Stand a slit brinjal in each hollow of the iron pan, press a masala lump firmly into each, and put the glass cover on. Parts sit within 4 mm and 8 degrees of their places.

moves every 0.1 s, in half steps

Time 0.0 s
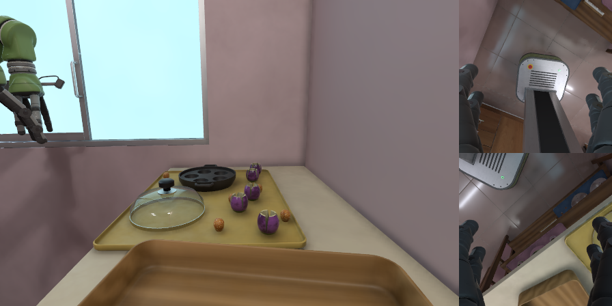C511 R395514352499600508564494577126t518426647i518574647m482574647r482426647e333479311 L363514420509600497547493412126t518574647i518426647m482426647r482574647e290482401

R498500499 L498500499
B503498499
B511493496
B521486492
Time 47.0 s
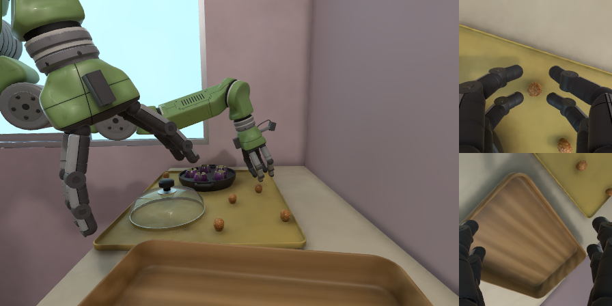C511 R472524323531593520568463564126t518426647i518574647m482574647r482426647e398516289 L525553427533594509527500404029t518523647i518478647m482478646r482522646e431508400

L502536500
L500528500
L498516500t500495500i500505500m500505500r500495500
L498506500t500490500i500510500m500510500r500490500
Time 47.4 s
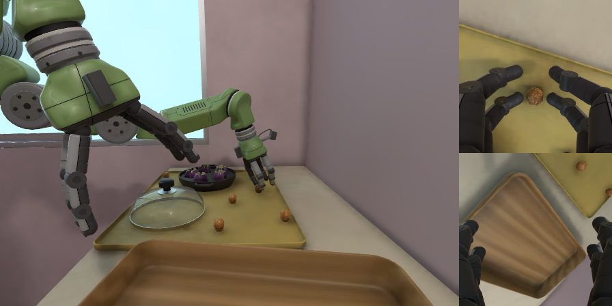C511 R472524323531593520568463564126t518426647i518574647m482574647r482426647e398516289 L526559427533594509527500404027t518522647i518478647m482478646r482522646e431510400

L498502500t500497499i500505499m500504499r500496499
Lt500499500i500501500m500501500r500499500
Lt500497500i500503500m500499500r500501500
Lt500496500i500505499m500506499r500494499
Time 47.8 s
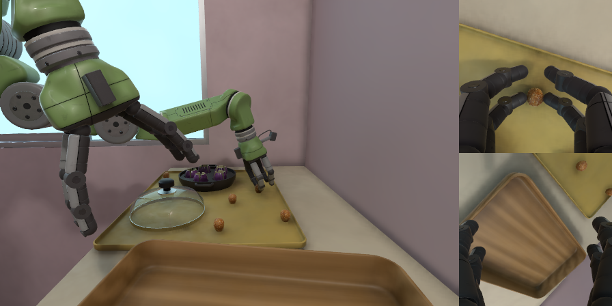C511 R472524323531593520568463564126t518426647i518574647m482574647r482426647e398516289 L526559427534594509527500404017t518516646i518484646m482482646r482518646e431510400

Lt500493498i500510497m500511497r500489497
Lt500493497i500512495m500514495r500485495
Lt500494497
L498500500m500513495r500487495
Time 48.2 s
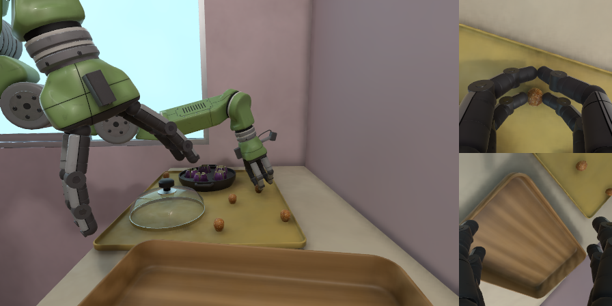C511 R472524323531593520568463564126t518426647i518574647m482574647r482426647e398516289 L526559427534594509527500404000t518508644i518495643m482484646r482516646e431510400

Li500502499
Lt500505502i500494503m500504499r500496499
hold
Lt500502501i500497501m500506498r500494498
L498496500t500496499i500505498m500512496r500488496
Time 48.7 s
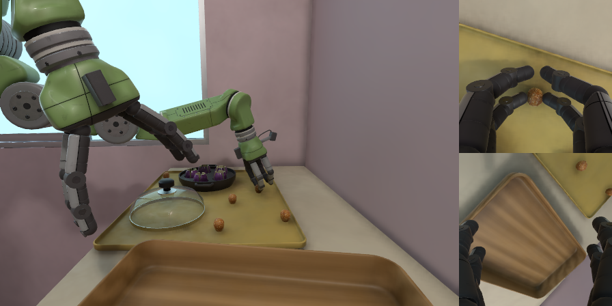C511 R472524323531593520568463564126t518426647i518574647m482574647r482426647e398516289 L526559427534594509527500404006t518512645i518490645m482483646r482517646e431510400

L496480501t500494498i500507497m500513495r500487495
L489462506500498498500t500496498
L466446517500494498500t500502500i500498500m500508497r500492497
L442440530500490500500t500505502i500494502m500504499r500496499
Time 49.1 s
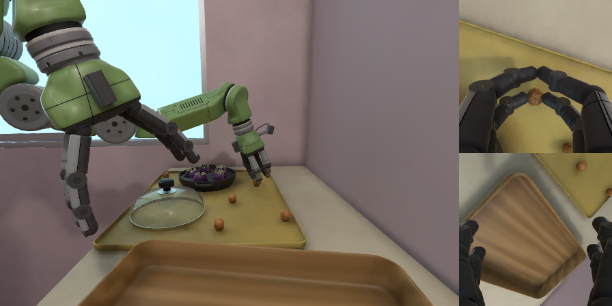C511 R472524323531593520568463564126t518426647i518574647m482574647r482426647e398516289 L523553429534593510529500404000t518509644i518494643m482484646r482516646e429510401

L423444543500488500500t500503501i500496501m500506498r500494498
L412454548500486500500t500499500i500499500m500508497r500492497
L409468550500484502500t500498499i500502499
L414482549500484502500
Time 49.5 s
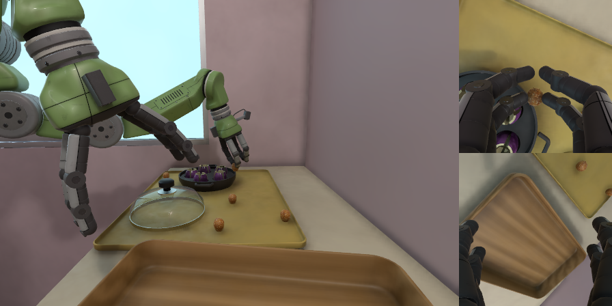C511 R472524323531593520568463564126t518426647i518574647m482574647r482426647e398516289 L506543439533593513538500408003t518510645i518491644m482484646r482516646e419513403

L430496540500488502500i500501500
L451504526500492502500m500507498
L475504513t500499500i500501500m500508498r500492498
Lt500498500i500503500m500505499r500495499
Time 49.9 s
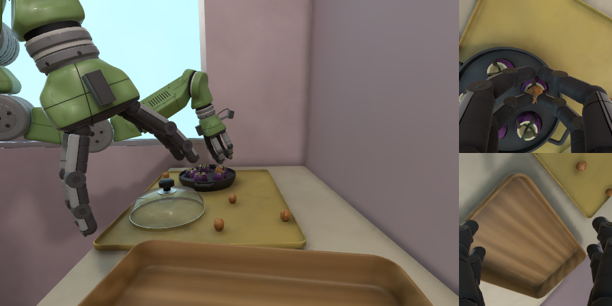C511 R472524323531593520568463564126t518426647i518574647m482574647r482426647e398516289 L495543445532593515544499410002t518510644i518492644m482490644r482510644e412516404

Lt500503502i500495503m500496503r500504503
Lt500502502i500497502m500497502r500503502
L498498500t500507501i500491502m500492502r500508502
Lt500510501i500488501m500489501r500511501
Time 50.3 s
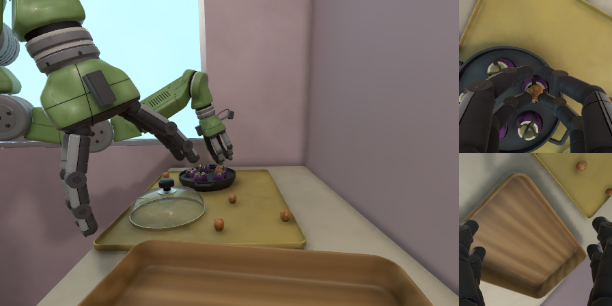C511 R472524323531593520568463564126t518426647i518574647m482574647r482426647e398516289 L495543445532594515544500410007t518512646i518489646m482488646r482512646e412516404

Lt500512501i500486501m500487501r500513501
hold
Lt500504500i500495500m500495500
hold
